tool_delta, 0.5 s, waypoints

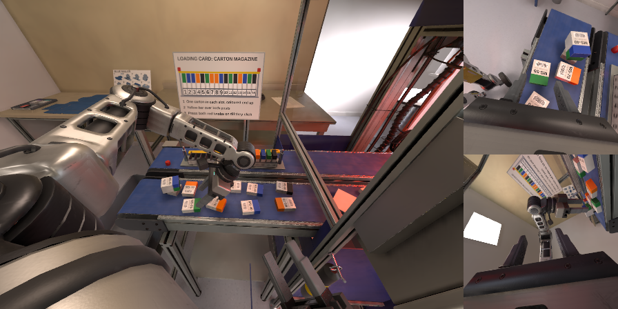R 90 321 111, -41 -26 88, -47 88 4, 57. L -100 418 317, -64 77 -5, -9 0 100, 56. Base. Head 36 38. Camera 1376, 0 61 79, 100 0 0

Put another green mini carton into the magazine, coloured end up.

R500500500 L488499542501500499500 B500500500 E500500
